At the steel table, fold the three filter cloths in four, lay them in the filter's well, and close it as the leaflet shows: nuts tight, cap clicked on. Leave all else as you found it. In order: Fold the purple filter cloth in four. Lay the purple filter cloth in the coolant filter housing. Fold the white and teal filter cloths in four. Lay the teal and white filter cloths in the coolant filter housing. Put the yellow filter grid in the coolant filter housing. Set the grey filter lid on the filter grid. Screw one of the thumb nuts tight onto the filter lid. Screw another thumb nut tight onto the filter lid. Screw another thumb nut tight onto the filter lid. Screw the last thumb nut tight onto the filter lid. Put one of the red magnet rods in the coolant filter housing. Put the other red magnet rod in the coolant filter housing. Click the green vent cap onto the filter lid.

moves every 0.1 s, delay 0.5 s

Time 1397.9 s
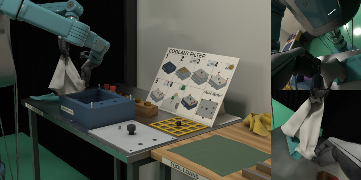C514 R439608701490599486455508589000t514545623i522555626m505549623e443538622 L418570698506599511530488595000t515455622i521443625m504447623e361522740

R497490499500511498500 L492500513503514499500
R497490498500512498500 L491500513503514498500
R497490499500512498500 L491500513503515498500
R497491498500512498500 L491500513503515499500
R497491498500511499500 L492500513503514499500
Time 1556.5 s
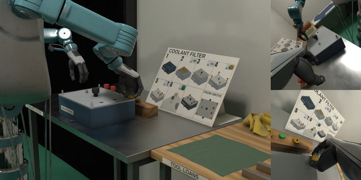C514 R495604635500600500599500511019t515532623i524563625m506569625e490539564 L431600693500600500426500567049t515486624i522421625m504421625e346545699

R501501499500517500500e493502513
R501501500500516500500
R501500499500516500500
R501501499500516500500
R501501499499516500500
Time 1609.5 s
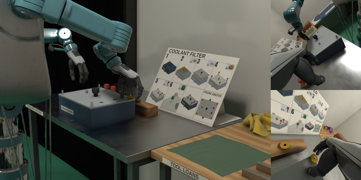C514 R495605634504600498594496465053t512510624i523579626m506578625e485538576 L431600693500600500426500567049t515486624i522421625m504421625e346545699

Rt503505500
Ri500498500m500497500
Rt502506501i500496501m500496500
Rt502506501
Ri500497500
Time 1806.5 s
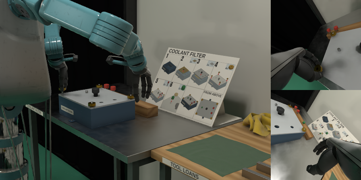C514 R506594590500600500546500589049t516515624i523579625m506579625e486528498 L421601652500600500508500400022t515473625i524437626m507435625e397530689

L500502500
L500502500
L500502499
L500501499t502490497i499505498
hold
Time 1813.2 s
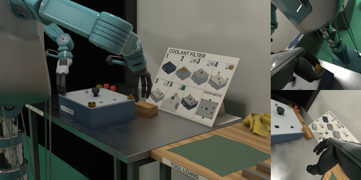C514 R506594590500600500546500589049t516515624i523579625m506579625e486528498 L420604652499600500491500600021t516473624i524437626m506436625e370516706

L501500499500510500500
hold
hold
L501500499500508500500t498483495i498509497m500506498
L501500499500516500500e514499494
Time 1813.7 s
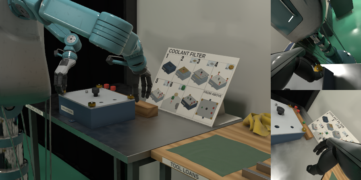C514 R506594590500600500546500589049t516515624i523579625m506579625e486528498 L420604652499600500524500597021t516473624i524437626m506436625e377518704

L501500499500519500500
L501500499501519500500
L501500499501519500500
L501500499500519500500
L501500499500519500500e515499491
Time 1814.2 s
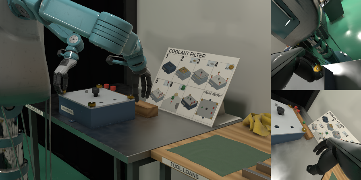C514 R506594590500600500546500589049t516515624i523579625m506579625e486528498 L420604652499600499537501593021t516473624i524437626m506436625e380518702

L501500498500519500500
L501500498501519500500
L501500498501519500500
L501500499500519500500
L501500498500519500500e514497490
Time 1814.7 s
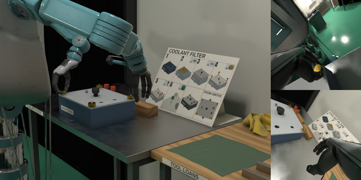C514 R506594590500600500546500589049t516515624i523579625m506579625e486528498 L420604652499600500566501575021t516473624i524437626m506436625e388519699

L500500498500519499500
L500500498500519499500t497482495
L500500498500519500500
L501500498501519500500
L500500498501519500500
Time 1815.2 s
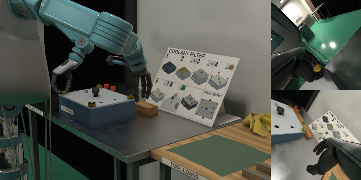C514 R506594590500600500546500589049t516515624i523579625m506579625e486528498 L420604653499600500587501549021t516473624i524437626m506435625e395518694

L500500498500519500500
L500500498500520500500t499484495e505506494
L500500498500520500500e503510495
L500500497500519500500e501512496
L500500497500519500500
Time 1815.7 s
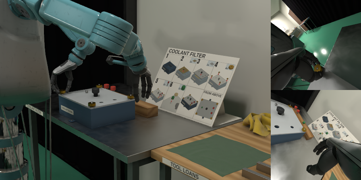C514 R506594590500600500546500589049t516515624i523579625m506579625e486528498 L420604653500600500599500517021t515472624i524437626m506435625e400517690

L499500498500519499500
L499500498501519499500
L499500498501519500500
L500500498500518500500
L499500498500511500500t499483495i498510497
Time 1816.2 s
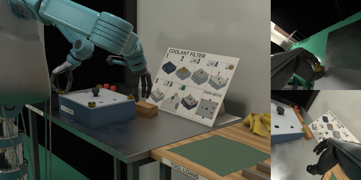C514 R506594590500600500546500589049t516515624i523579625m506579625e486528498 L421604653499600500598501483021t515472624i524437626m506435625e403520687

Lm500508498
hold
L499500498500501500500
hold
hold
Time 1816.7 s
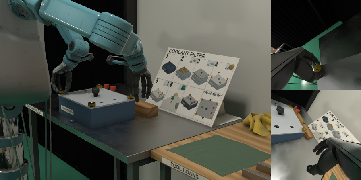C514 R507594590500600500546500589049t516515624i523579625m506579625e486528498 L421604653499600500588500452021t515472624i524437626m506435625e405520685

Lt499488497i499507498m500505498
Lt500496499i500503499m500502499
Lt500501500i500499500m500499500
Lt500501500i500499500m500499500
Lt499502500i499498500m500498500
Lt499502500i499498500m500497500
Lt499505500i499493500m500494500
Lt500510500i499487499m500490500
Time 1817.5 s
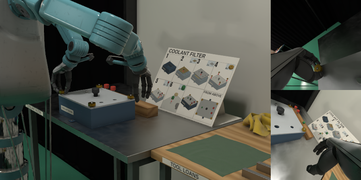C514 R506594590500600500546500589049t516515624i523579625m506579625e486528498 L421604653499600500587501451023t515473624i525436626m506434626e406520684

Lt500508500i500489499
Li500494500
Li501500500
Li500501500
Li500501500
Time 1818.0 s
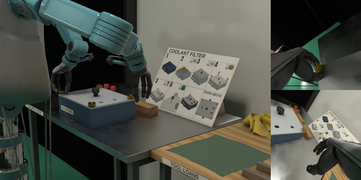C514 R506594590500600500546500589049t516515624i523579625m506579625e486528498 L420604652499600500587501450030t515476624i524432626m506431626e406520684

Le505491497
Le509485493
Le508483494
hold
L500499500500498500500e497504503
L500499500500486500500e491512508
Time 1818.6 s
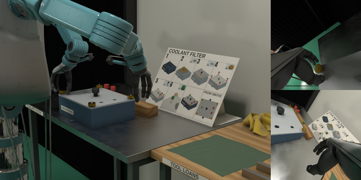C514 R506594590500600500546500589049t516515624i523579625m506579625e486528498 L420604652499600500587501450046t515484624i524423625m506423626e406520684

L500500500500474500500
L500501500500469500500
L500500500500467500500
L500500500500467500500
L500500501500467500500e485503513
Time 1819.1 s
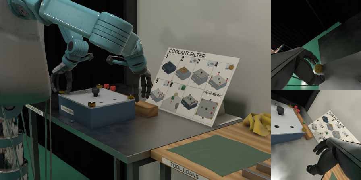C514 R506594590500600500546500589049t516515624i523579625m506579625e486528498 L420604652499600500587501451046t515484624i524423625m506423626e408515683

L500500501500468500500
L501500500500468500500
L500500499500468500500
L500500500500467499500e479501515
L499500500500467500500
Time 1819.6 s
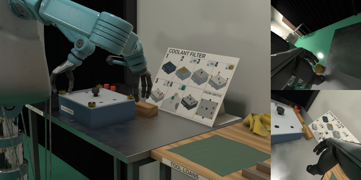C514 R506594590500600500546500589049t516515624i523579625m506579625e486528498 L420604652499600500599500510046t515484624i524423625m506423626e401520689

L500500500500468500500
L500500500500468500500e474499514
L500500500500468499500
L500500501500468499500
L500500500499467500500e473498511
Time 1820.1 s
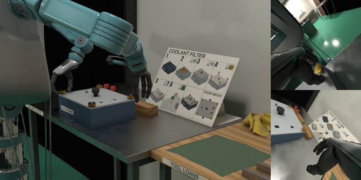C514 R506594590500600500546500589049t516515624i523579625m506579625e486528498 L421604652500600501580500561046t515484624i524423625m506423626e391521696

L500500500499467500500
L500500500500468500500
L499500500500468500500
L499500500500468500500e480491506
L500500501500467499500
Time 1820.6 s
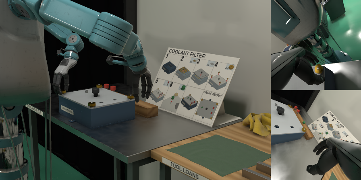C514 R506594590500600500546500589049t516515624i523579625m506579625e486528498 L421604652500600501531499595046t515484624i524423625m506423626e377522703

L500500501500467499500
L500500499500470500500
L500499498499472500500
L500499499499471500500
L499500500500469500500
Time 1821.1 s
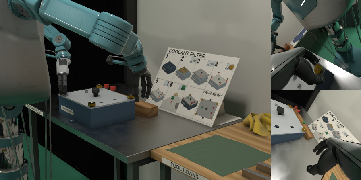C514 R506594590500600500546500589049t516515624i523579625m506579625e486528498 L420604652499600501466499594046t515484624i524423625m506423626e365519707

L500501501501467500500
L501500501501467500500
L501500501501467499500
L501500501500467499500
L501500501500466499500e500524490
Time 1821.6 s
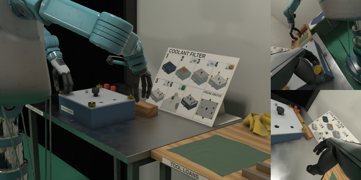C514 R506594590500600500546500589049t516515624i523579625m506579625e486528498 L420604652499600500422500562046t515484624i524423625m506423626e355520708

L500500500500467500500
L500500500501467500500
L500500499501467500500
L500500499501467500500
L500501499500468500500e521526482
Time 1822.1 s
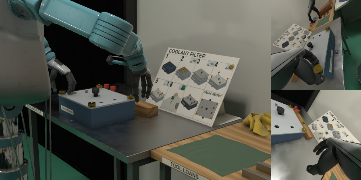C514 R506594590500600500546500589049t516515624i523579625m506579625e486528498 L420604652499600500400499506046t515484624i524423625m506423626e344536703

L500501499500468500500
L501501500501468501500
L500501500501472501500
L500500499501480501500
L500500498500486500500e515504492
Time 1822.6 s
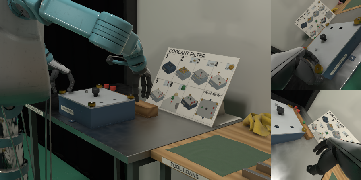C514 R506594590500600500546500589049t516515624i523579625m506579625e486528498 L420603652500600500415500447046t515484624i524423625m506423626e350550696

L501501498500488500500e531484508
L502501497500488500500e553460520
L501500501500482501500e564448517
L499500504500474502500e561452505
L498499503500468502500e548465495
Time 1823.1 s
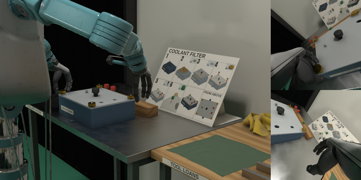C514 R506594590500600500546500589049t516515624i523579625m506579625e486528498 L420603652500600500450500414046t515484624i524423625m506423626e359561686

L499499501500467501500e535478490
L500499500500475501500e520488491
L500500499
hold
hold
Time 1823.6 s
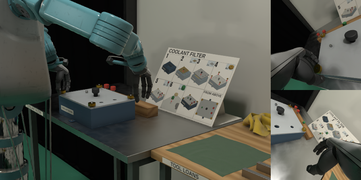C514 R506594590500600500546500589049t516515624i523579625m506579625e486528498 L421604652500600500482500402046t515484624i524423625m506423626e384544691

L500500500500500500500
L501501500
L501502500
L501502500
hold
hold
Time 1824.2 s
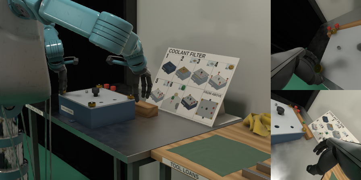C514 R506594590500600500546500589049t516515624i523579625m506579625e486527498 L420604652500600500511500401046t515484624i524423625m506423626e393538688

Lt500497500i500503500m500503500
Lt500491500i500508500m500509500
Lt500488500i500512500m500513500
Lt500489500i500512500m500512500
Lt500496500i500506500m500506500
L500500500i500501500m500500499
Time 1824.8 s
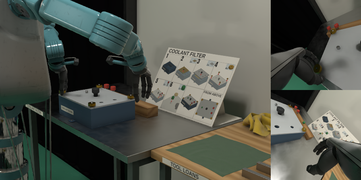C514 R506594590500600500546500589049t516515624i523579625m506579625e486527498 L421604652500600500511500401046t515484624i524423625m506423626e393538688

Lt501492498i499504499m500506497
Lt502482494i499509497m499511495
L500500500500501500500t503475492i498513496m499515495
L500500500500507500500m499514495
L500500500500515500500t502480493m500513495
L500499500500519500500t501484495i499508497m500510496e501488506
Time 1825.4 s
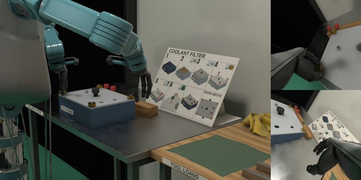C514 R506594590500600500546500589049t516515624i523579625m506579625e486527498 L421604652500600500511500401025t515474625i524434626m506433626e393538688

L500500500500519500500t500485496i499508498m500509497
L500500499500519500500t500486496i499507498m500508497
L500499499499519500500
L500500500499519500500e499486507
L500500500500519500500
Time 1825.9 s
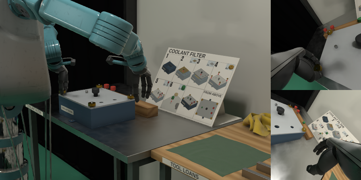C514 R506594590500600500546500589049t516515624i523579625m506579625e486527498 L421604652500600500496500400021t516472624i524436625m506435625e393536689

L500499499500519500500
L499500499500519500500
L499500500500519500500e489493509
L499500500500519500500e485496511
L499500500499519500500t499487496e480499511
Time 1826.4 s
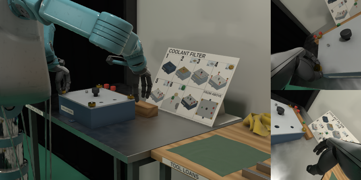C514 R506594590500600500546500589049t516515624i523579625m506579625e486528498 L421604652500600500462500408022t516472624i524436625m506435626e393530692

L499500499499519500500e475502513
L499500499500519500500t499484496i499508498m500509497e473504512
L499499500500519500500t499481494i499510497m500510496e471503512
L499499500500519500500t500479493i498511496m500512495e469503511
L499500500500519500500e469503510
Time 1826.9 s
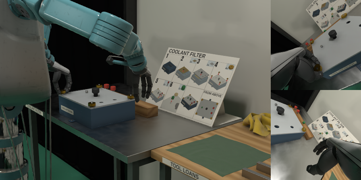C514 R506594590500600500546500589049t516515624i523579625m506579625e486528498 L421604652500600500432500427022t516472624i524436625m506435626e389525697

L499500500499519500500t500481494i498510497e470502508
L499499500499519500500m500511496e471500507
L499499500499519500500e475497506
L499500500500518500500e479496505
L499499500500518500500
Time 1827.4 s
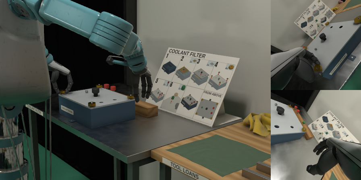C514 R507594590500600500546500589049t516515624i523579625m506579625e486527498 L420604652500600501411500455021t515472624i524436625m506435626e374527703

L499499500499519500500t500482495i499509497m499511496
L499500500499519500500t500483495e488490504
L500500500500519500500
L500499500500519500500t500484495i498508498m500510496e494490503
L500499501500519500500e495491502
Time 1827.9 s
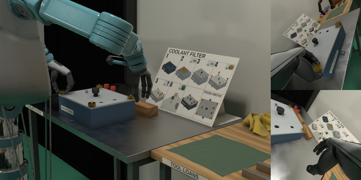C514 R507594590500600500546500589049t516515624i523579625m506579625e486528498 L420604652500600501401500488021t515472624i524436625m507435626e361526706

L500500501499519500500
L499499501500519500500e503489501
L500499500500518501500e504491501
L500500500500518501500e509488501
L499500500500519500500e515483500
